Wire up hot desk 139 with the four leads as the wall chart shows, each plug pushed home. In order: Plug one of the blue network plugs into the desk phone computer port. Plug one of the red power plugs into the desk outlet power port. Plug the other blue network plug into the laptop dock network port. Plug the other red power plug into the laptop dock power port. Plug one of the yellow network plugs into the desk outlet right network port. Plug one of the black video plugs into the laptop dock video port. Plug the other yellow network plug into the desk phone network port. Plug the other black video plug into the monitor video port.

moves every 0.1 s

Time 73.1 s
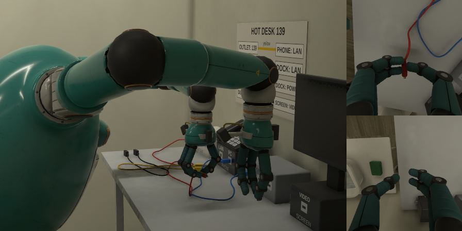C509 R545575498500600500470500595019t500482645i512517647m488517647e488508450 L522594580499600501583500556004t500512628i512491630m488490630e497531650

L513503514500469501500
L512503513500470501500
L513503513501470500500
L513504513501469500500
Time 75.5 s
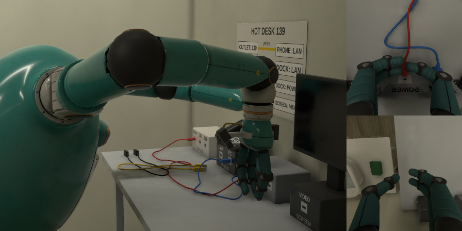C509 R545575498500600500470500595019t500482645i512517647m488517647e488508450 L558605604496600501478498598003t500511628i512492630m488490630e498538645

L505500501
L507500502
L509500503
L512500504
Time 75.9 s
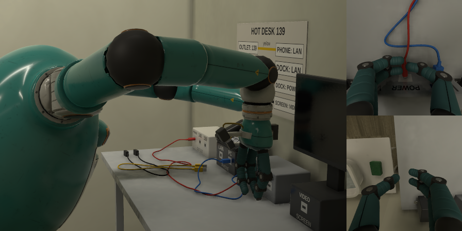C509 R544575498500600500470500595019t500482645i512517647m488517647e488508450 L559605604496600501478499598003t500511629i512492630m488491630e498538643

L514500505
L514500506
L512500506
L508500505
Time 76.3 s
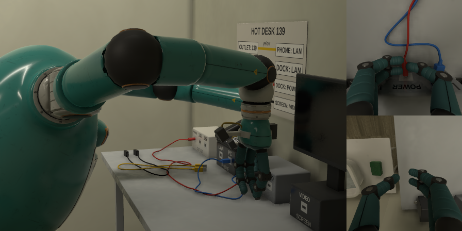C509 R544575498500600500470500595019t500482645i512517647m488517647e488508450 L560605604496600501479498598003t500511629i512491631m488491630e498538641

L505500504
hold
L505500503
hold
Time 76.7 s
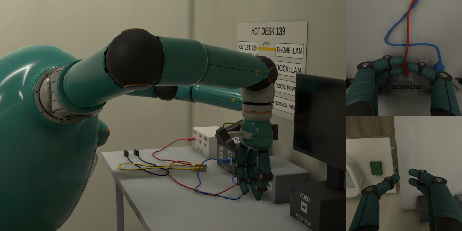C509 R544575498500600500470500595019t500482645i512517647m488517647e488508450 L560605604496600501478499598003t500511629i512491631m488491630e498538643

hold
L511500505
L515500506
L515500507
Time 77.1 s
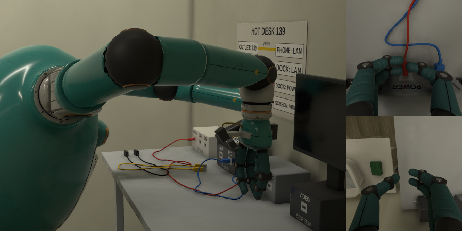C509 R544575498500600500470500595019t500482645i512517647m488517647e488508450 L560605604495600501479498598003t500511629i512491631m488492630e499538641

L514500507
L508500504
L503500503t500481486i500517488
L502500503
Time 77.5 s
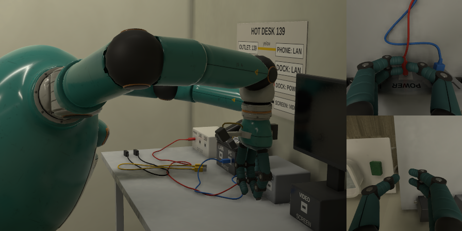C509 R544575498500600500470500595019t500482645i512517647m488517647e488508450 L561605605497600501478499598003t500512629i512491631m488491630e498538642

hold
hold
L502500501
L499500501
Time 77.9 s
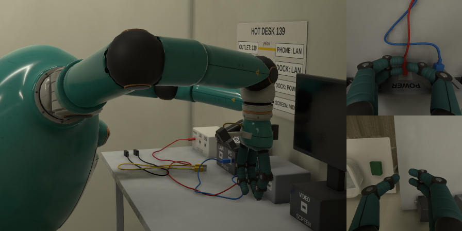C509 R545575498500600500470500595019t500482645i512517647m488517647e488508450 L560605605497600501478498598003t500511629i512491631m488491630e498538643

L498500501500502501500
L497501500500503501500i500516490m500517490
L496501499500503501500
L495501500500503501500
